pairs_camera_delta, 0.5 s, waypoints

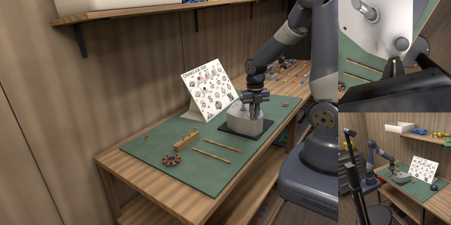R 381 15 986, 13 91 40, 99 -12 -5, 9. Base. Camera 581, -13 -91 -40

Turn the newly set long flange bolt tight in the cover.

position x=-1 y=-1 z=+0 rotation rx=+8.6 ry=+61.9 rz=+27.3 grip=-9
